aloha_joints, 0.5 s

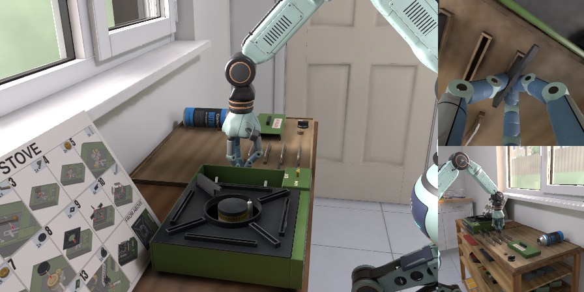R joints -5 26 101 -2 42 6, 476 47 41, 1 0 -100, 100 0 1, 0, tips 0 -11 146, 5 4 145, -5 4 145. Torso joints 167. Base. Camera 293 1041 497, 22 -90 -37, -97 -22 -3
[-0.095, 0.445, 1.764, -0.028, 0.735, 0.112, 0.00, 0.000, -0.011, 0.146, 0.005, 0.004, 0.145, -0.005, 0.004, 0.145, 0.167, 0.000, 0.000, 0.000]

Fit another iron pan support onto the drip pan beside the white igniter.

[-0.134, 0.327, 1.743, -0.031, 0.881, 0.238, 0.20, 0.000, 0.014, 0.130, -0.023, -0.014, 0.120, 0.023, -0.013, 0.120, 0.167, 0.000, 0.000, 0.000]
